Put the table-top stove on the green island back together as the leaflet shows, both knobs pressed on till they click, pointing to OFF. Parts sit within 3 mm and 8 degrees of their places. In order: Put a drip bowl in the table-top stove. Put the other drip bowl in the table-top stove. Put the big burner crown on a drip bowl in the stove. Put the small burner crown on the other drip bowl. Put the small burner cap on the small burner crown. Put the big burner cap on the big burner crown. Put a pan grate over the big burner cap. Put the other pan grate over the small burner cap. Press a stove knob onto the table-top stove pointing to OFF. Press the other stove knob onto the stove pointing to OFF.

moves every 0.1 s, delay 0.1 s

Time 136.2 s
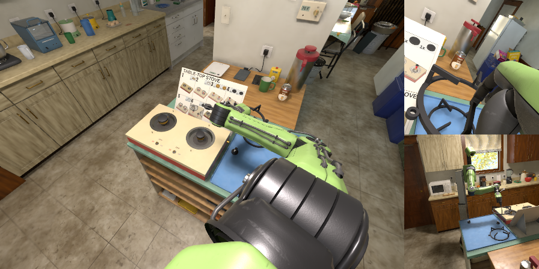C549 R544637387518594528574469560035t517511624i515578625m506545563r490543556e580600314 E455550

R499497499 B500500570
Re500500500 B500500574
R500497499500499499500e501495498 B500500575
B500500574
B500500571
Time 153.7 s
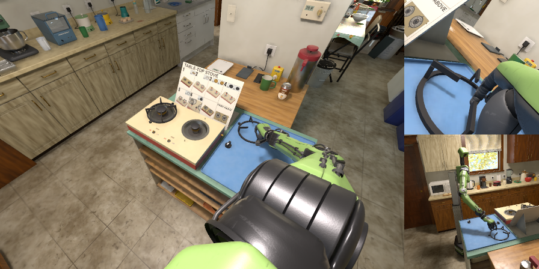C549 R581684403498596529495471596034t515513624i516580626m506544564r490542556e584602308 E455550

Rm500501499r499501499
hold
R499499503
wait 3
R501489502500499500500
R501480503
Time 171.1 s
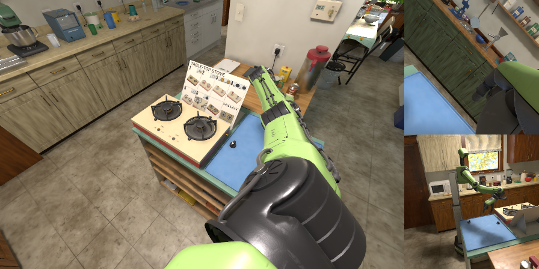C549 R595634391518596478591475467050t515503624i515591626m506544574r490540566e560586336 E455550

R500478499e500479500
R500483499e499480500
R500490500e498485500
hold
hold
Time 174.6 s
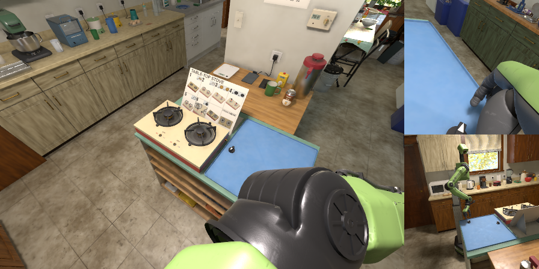C549 R588686317503597524599495510033t515514624i515580625m506544574r490540566e605591274 E455550

hold
hold
R500500500
R501500499
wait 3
R500508501498499501500
R499516502497498501500
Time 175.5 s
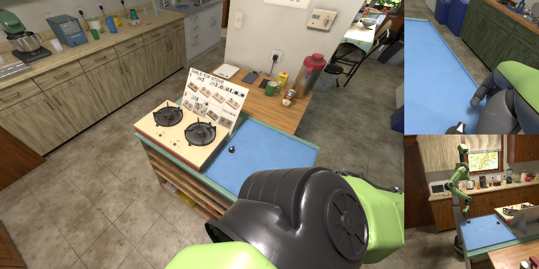C549 R588686316503597524599495510033t515514624i515580625m506544574r490540566e605591274 E455550

R499519502497500501500
R500519501498502501500
R500516500499502502500
R499512500
R499507500
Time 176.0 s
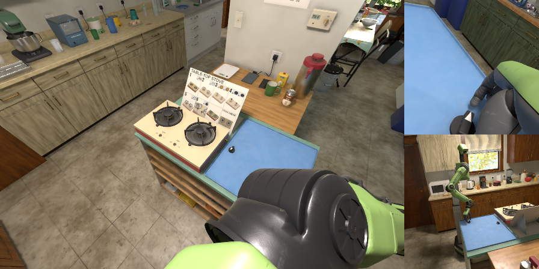C549 R588696317501598520599497510033t515514624i515580625m506544574r490540566e602599270 E455550

hold
R500500499500500500500
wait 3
Rt500506500i500495500
hold
Ri500495500
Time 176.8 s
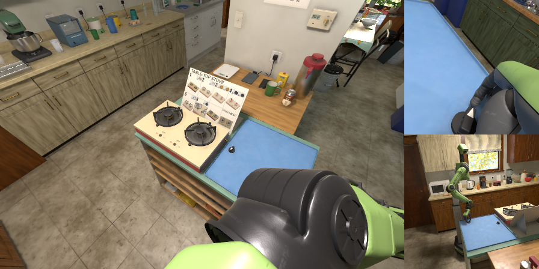C549 R588698317500598520600498509031t515515624i515579625m506544574r490540566e601600270 E455550

Rt500504500i500496500
Rt500504500i500496500
Ri500496500
Rt500504500i500496500
Rt500504500i499500500
Rt501512497i501488497m500500499r500500499
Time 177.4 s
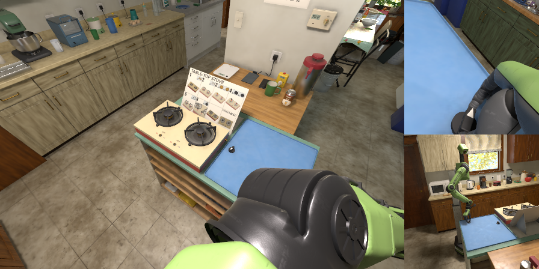C549 R588698317500598520600498509020t515523625i515571625m506544574r490540566e601600270 E455550

Rt502525492i503475492m500500497r500500497
Rt503534487i505465486
Rm500500497r500500497
R500500500t503534487i504465486m500500497r500500497
Rt505534487m500500497
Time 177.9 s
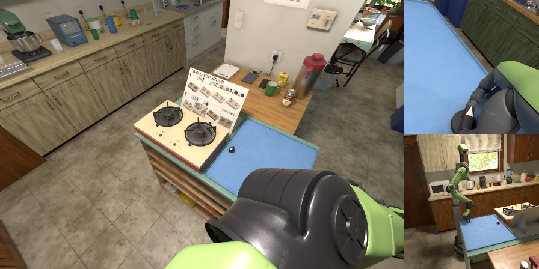C549 R588698317500598520600498509016t514526624i519570625m506544571r490540563e601600270 E455550

Rt508534486m500500497r500500497
hold
Rt509534486i501466485m500500497r500501497
hold
Ri502465485m500500497r500501498
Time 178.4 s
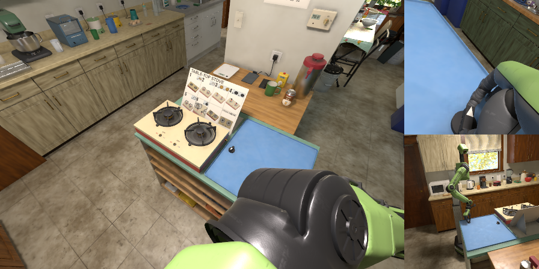C549 R588698317500598520600498509016t514526624i518570625m506544566r490541558e601600270 E455550

hold
hold
R499489501501499499500i505466486m500501499r500501499
R497479503502498498500
R488481516502496498500
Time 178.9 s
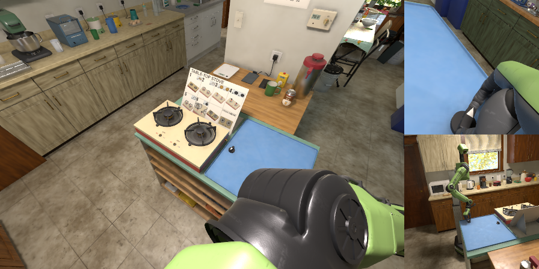C549 R588694317501598521599497510017t518525624i514569625m506545563r490542556e601599270 E455550

R479487530502494498500
R473490539502493498500t501534486r500501500
R471490542501493498500
R471489542501493498500
R472487541501493498500
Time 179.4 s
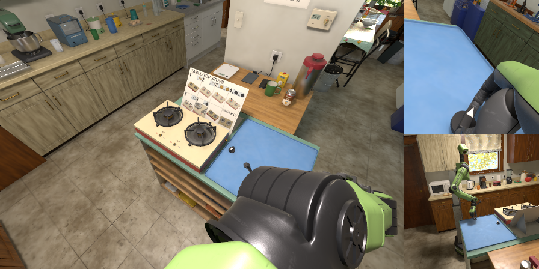C549 R577688333501597523598494520017t519525624i514569625m506545563r490543556e598601279 E455550

R472485540501494498500t500534487
R473484540501494498500
R473482540500494498500
R473479540500495498500
R474477538500495498500
